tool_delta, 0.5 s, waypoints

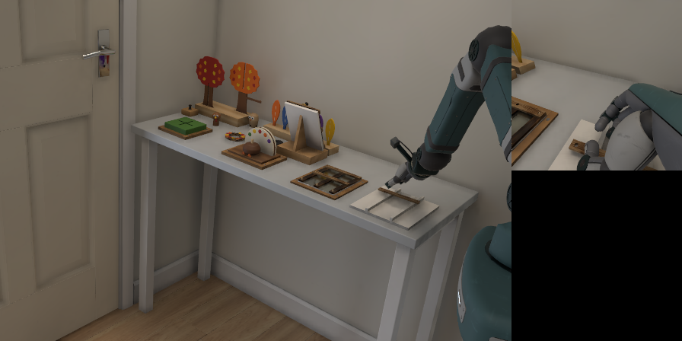R 429 638 1506, -47 80 36, 60 0 80, 8, tips 18 30 106, 18 63 108, 7 44 74. Base. Camera 681, 3 39 92, 100 -9 0

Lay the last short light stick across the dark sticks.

R485497522500500500499t500500500i500500499m500500500 B500500500
